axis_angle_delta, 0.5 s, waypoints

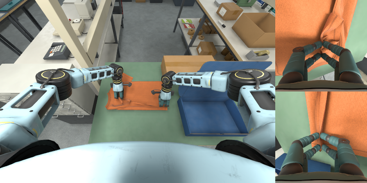R 395 -177 24, -34 0 -94, 94 0 -34, 0, tips 19 -10 129, 19 5 127, -19 8 129, -19 -8 128. L 452 130 27, -34 0 -94, -94 0 34, 0, tips 18 11 129, 19 -5 127, -19 -7 128, -19 7 128. Base. Head 0 60. Camera 121 0 690, 50 0 -87, 0 -100 0

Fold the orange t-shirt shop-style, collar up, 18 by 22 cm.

right position: 0.6 0.0 0.2; gripper: 4.0; thumb: 0.0 -2.0 0.2; index: 0.0 2.6 0.4; middle: 0.0 2.2 0.2; ring: 0.0 -2.1 0.3
left position: 0.4 -0.1 0.0; gripper: 4.0; thumb: 0.0 1.9 0.3; index: 0.0 -2.5 0.4; middle: 0.0 -2.2 0.3; ring: 0.0 2.2 0.3
base: 0.0 0.0 0.0
head: -0.1 0.0
